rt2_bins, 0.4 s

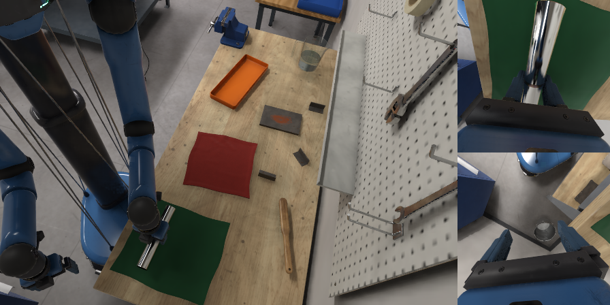R 368 -293 947, 1 0 -100, 26 97 0, 94. L 470 -2 961, 4 2 -100, 88 48 5, 38. Base. Camera 779 -78 1930, -35 42 -84, 68 73 8

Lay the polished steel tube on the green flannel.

0 128 128 128 128 128 128 0 125 126 101 123 135 130 190 128 128 128
